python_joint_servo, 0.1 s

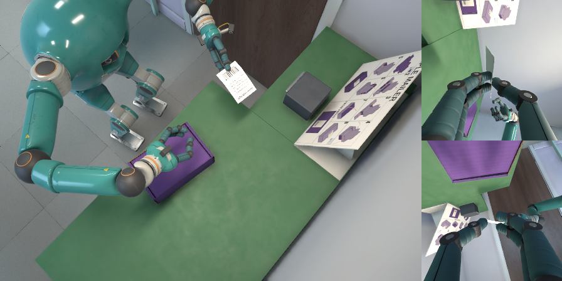R joints 124 87 -76 80 -27 71 41, 592 -204 202, 11 84 -53, -95 25 21, 14, tips 0 -16 145, 12 15 146, -12 15 147. L joints 89 69 -34 130 -144 53 55, 591 57 202, 80 -58 -17, 14 -10 99, 0, tips 0 7 145, 12 -7 146, -12 -7 147. Torso joints 301. Base. Camera 854 -446 1159, -19 27 -95, 87 48 -4
right.servo_j([2.165, 1.514, -1.326, 1.398, -0.477, 1.246, 0.709])
right.gripper.move(0.014)
right.move_thumb(0.000, -0.016, 0.145)
right.move_index(0.012, 0.015, 0.146)
right.move_middle(-0.012, 0.015, 0.147)
left.servo_j([1.557, 1.201, -0.594, 2.275, -2.505, 0.925, 0.965])
left.gripper.move(0.000)
left.move_thumb(0.000, 0.007, 0.145)
left.move_index(0.012, -0.007, 0.146)
left.move_middle(-0.012, -0.007, 0.147)
torso.move(0.301)
base.move(0.000, 0.000, 0.000)

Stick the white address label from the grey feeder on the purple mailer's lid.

right.servo_j([2.164, 1.516, -1.326, 1.399, -0.476, 1.246, 0.708])
right.move_index(0.012, 0.015, 0.147)
left.servo_j([1.559, 1.199, -0.594, 2.276, -2.506, 0.928, 0.966])
left.move_thumb(0.000, 0.004, 0.144)
left.move_index(0.012, -0.005, 0.145)
left.move_middle(-0.012, -0.005, 0.146)
base.move(-0.010, -0.027, 0.023)
